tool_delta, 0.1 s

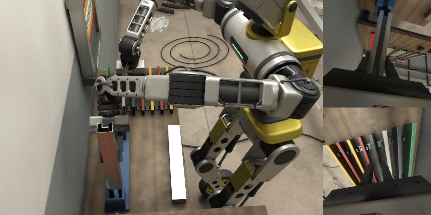R -121 941 1044, -1 100 9, -100 0 -6, 24. L -144 802 579, 5 65 -76, 100 0 6, 40. Base. Camera 1790, 0 72 70, 100 0 0

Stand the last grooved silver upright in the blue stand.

R500500500 L505494511500495500460 B500500500
